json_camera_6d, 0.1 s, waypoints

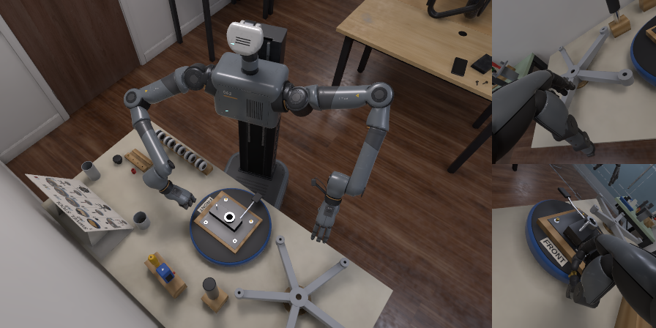R -273 176 1546, 1 54 84, 93 29 -20, 1, tips 17 33 107, 25 56 109, 6 44 73, -13 40 64. L 300 251 1394, 1 53 85, 33 -80 50, 96, tips 17 13 122, 29 -106 123, 6 -107 125, -18 -107 121. Base. Camera 1516, -1 -54 -84
{"right": {"position": [-0.273, 0.176, 1.546], "rotation": [0.355, -0.793, 0.496, 0.935, 0.293, -0.201], "gripper": 0.001, "thumb": [0.017, 0.033, 0.107], "index": [0.025, 0.056, 0.109], "middle": [0.006, 0.044, 0.073], "ring": [-0.013, 0.040, 0.064]}, "left": {"position": [0.300, 0.251, 1.394], "rotation": [-0.944, -0.272, 0.186, 0.329, -0.801, 0.500], "gripper": 0.096, "thumb": [0.017, 0.013, 0.122], "index": [0.029, -0.106, 0.123], "middle": [0.006, -0.107, 0.125], "ring": [-0.018, -0.107, 0.121]}, "base": [0.000, 0.000, 0.000]}

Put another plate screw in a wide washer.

{"right": {"position": [-0.213, 0.212, 1.511], "rotation": [0.339, -0.794, 0.505, 0.941, 0.278, -0.195], "gripper": 0.000, "thumb": [0.017, 0.034, 0.107], "index": [0.025, 0.054, 0.109], "middle": [0.006, 0.044, 0.073], "ring": [-0.013, 0.040, 0.064]}, "left": {"position": [0.300, 0.251, 1.395], "rotation": [-0.945, -0.272, 0.183, 0.327, -0.799, 0.504], "gripper": 0.096, "thumb": [0.017, 0.013, 0.122], "index": [0.029, -0.106, 0.123], "middle": [0.006, -0.107, 0.125], "ring": [-0.018, -0.107, 0.121]}, "base": [0.000, 0.000, 0.001]}
